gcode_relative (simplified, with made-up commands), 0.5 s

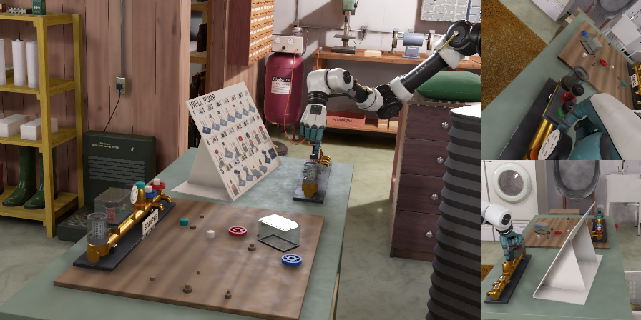R 467 -403 988, 1 -1 -100, 80 60 0, 26, tips 15 18 124, 17 74 125, 6 44 63, -10 42 56, -22 42 51. Base. Camera 1891 808 1482, -65 -71 -28, -75 66 4

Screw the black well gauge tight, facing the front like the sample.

G91 G1 X0.8 Y-0.5 Z0.9 A0.2 B0.6 C38.0 S11.5
M100 (ring) -0.9 1.7 -0.5
